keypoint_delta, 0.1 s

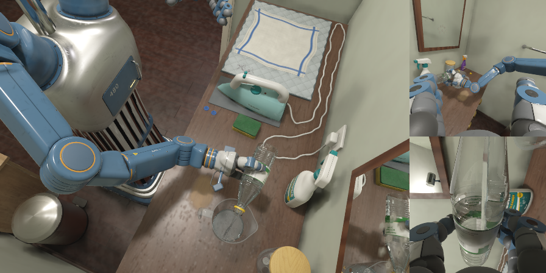R 158 696 222, 96 -1 -28, 2 100 5, 53, tips 0 -39 115, 16 36 118, -15 36 117. L -4 441 571, -1 7 -100, -95 -31 -1, 115, tips 0 72 116, 15 -71 117, -15 -71 117. Camera 880, 2 90 43, 100 -2 0

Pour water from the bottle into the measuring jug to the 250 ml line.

R500499500500515501499486499t500508498i500491498m500491498 L500500500499500500499500500
